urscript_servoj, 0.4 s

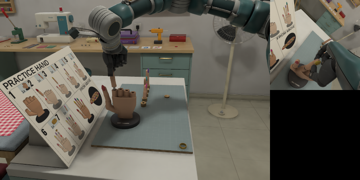R joints 108 7 -114 67 91 -107 137, 611 -52 1017, -2 -1 -100, 8 -100 1, 5, tips 18 33 106, 18 59 108, 6 46 62, -10 44 55, -22 42 50. Torso joints 672. Base. Camera 417 657 1290, 15 -90 -42, -99 -15 -3
servoj([1.8852, 0.1225, -1.9881, 1.1668, 1.5919, -1.8721, 2.3905])
rq_move(243)
set_thumb([0.018, 0.033, 0.106])
set_index([0.018, 0.059, 0.108])
set_middle([0.006, 0.046, 0.062])
set_ring([-0.010, 0.044, 0.055])
set_little([-0.022, 0.042, 0.050])
set_torso([0.672])
set_base([0.000, 0.000, 0.0000])

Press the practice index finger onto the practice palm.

servoj([1.8726, 0.1238, -1.9901, 1.1722, 1.5854, -1.8647, 2.4000])
rq_move(255)
set_thumb([0.018, 0.039, 0.103])
set_index([0.020, 0.049, 0.102])
set_middle([0.006, 0.046, 0.061])
